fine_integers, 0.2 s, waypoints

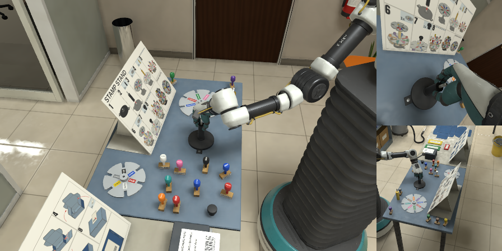R 578 -253 90, 0 0 -100, 28 -96 0, 18, tips 15 31 124, 24 64 126, 6 64 125, -10 40 57, -22 41 52. Base. Camera 855 491 888, -20 -68 -71, -95 30 -1
57752,-25350,8951,-31058,-4450,0,1827,1542,3052,12406,2404,6354,12573,609,6404,12544,-956,4047,5701,-2153,4076,5179,0,0,0

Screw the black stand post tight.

57748,-25392,8845,-31361,463,10,318,1642,4152,12106,2304,5654,12373,609,5804,12344,-951,4075,5679,-2118,4083,5149,-5,-2,6
